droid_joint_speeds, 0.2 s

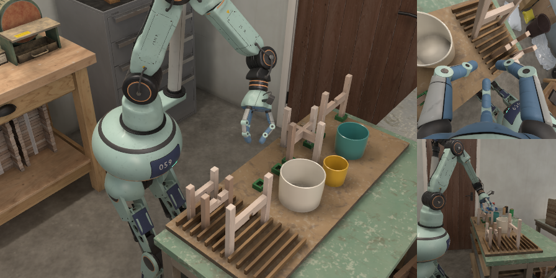R joints -36 10 124 -55 59 -137, 382 81 224, 34 -56 -76, -86 -52 0, 38, tips 0 -27 146, 24 14 147, -23 13 146. Torso joints 282. Base. Camera 1064 -888 1118, -53 59 -61, 75 66 -1

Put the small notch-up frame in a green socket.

[0.68, 0.03, -0.15, 0.31, 0.14, 0.10, 0.73, 0.000, 0.000, 0.000, 0.000, 0.000, 0.000, 0.000, 0.000, 0.000, 0.000, 0.000, 0.000, 0.00]
